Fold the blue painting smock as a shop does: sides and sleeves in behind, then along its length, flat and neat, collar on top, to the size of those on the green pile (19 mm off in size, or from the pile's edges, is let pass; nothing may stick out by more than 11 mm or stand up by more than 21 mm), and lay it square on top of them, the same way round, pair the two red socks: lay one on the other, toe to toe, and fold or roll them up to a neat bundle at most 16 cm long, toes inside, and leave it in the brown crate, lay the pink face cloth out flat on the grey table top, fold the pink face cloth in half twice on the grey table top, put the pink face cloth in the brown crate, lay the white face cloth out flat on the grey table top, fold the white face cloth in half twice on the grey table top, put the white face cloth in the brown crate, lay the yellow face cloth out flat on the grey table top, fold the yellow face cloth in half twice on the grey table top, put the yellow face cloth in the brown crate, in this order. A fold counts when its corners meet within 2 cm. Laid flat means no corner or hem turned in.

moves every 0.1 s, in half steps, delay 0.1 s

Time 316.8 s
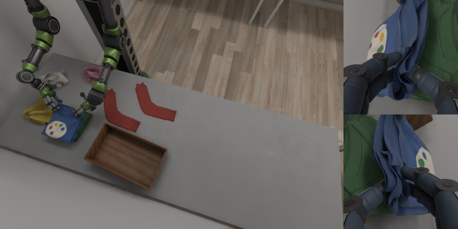C570 R319738345552540424484417446001t500489647i512507647m488509647e312682459 L350738336416539464516583554000t500509646i512494647m488494647e418682428

hold
hold
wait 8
R501508504496500501500 L501508504498500502500
R503516509491500503500 L503516507493500503500
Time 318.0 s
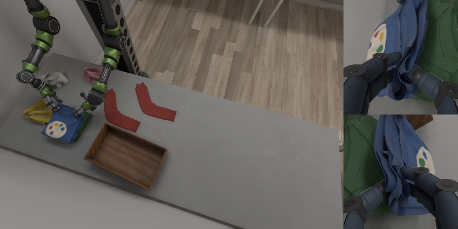C570 R319738345552540424484417446001t500489647i512507647m488509647e312682458 L350738336416540464516583554000t500509646i512494647m488494647e418682428

R502524511489500504500 L504524511489500502500
R502524511489500504500 L504524511489500502500
R502524511489502502500 L504524511489500502500
R502524511489502502500 L505524509489500502500
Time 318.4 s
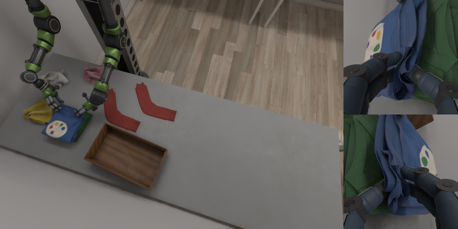C570 R319742346551536422486414451001t500489647i512507647m488509647e312683460 L351742337415536462515586549000t500509646i512494647m488494647e418683429

R501522508491500503500 L505522509489500502500
R501524508491500503500 L503524509491500503500
R501524506493500503500 L501524504491500503500
R501524504491500503500 L501524504491500503500
